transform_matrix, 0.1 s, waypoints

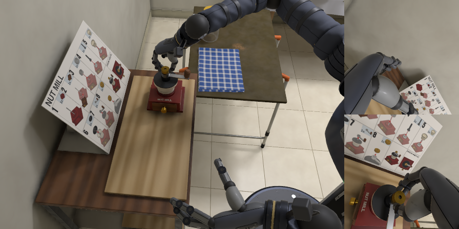R 574 -421 188, -1 1 -100, 89 -46 -1, 23, tips 14 28 123, 23 66 125, 7 65 124, -10 42 56, -22 41 51. L 534 99 363, 54 -84 -9, -79 -54 29, 96, tips 15 12 123, 21 -106 124, 4 -106 125, -13 -107 122, -28 -104 102. Base. Camera 598 330 900, -4 -60 -80, -100 7 -1
right matrix: 0.463 0.887 -0.009 0.574 0.887 -0.463 0.006 -0.421 0.001 -0.011 -1.000 0.188; gripper: 0.023; thumb: 0.014 0.028 0.123; index: 0.023 0.066 0.125; middle: 0.007 0.065 0.124; ring: -0.010 0.042 0.056; little: -0.022 0.041 0.051
left matrix: 0.286 -0.792 0.539 0.534 0.084 -0.540 -0.838 0.099 0.954 0.285 -0.088 0.363; gripper: 0.096; thumb: 0.015 0.012 0.123; index: 0.021 -0.106 0.124; middle: 0.004 -0.106 0.125; ring: -0.013 -0.107 0.122; little: -0.028 -0.104 0.102
base: 0.000 0.000 0.000

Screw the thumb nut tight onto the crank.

right matrix: 0.675 0.738 -0.005 0.576 0.738 -0.675 -0.003 -0.419 -0.005 -0.002 -1.000 0.188; gripper: 0.008; thumb: 0.018 0.039 0.121; index: 0.023 0.061 0.124; middle: 0.007 0.062 0.123; ring: -0.009 0.041 0.057; little: -0.021 0.040 0.052
left matrix: 0.286 -0.792 0.539 0.534 0.085 -0.539 -0.838 0.100 0.954 0.286 -0.087 0.362
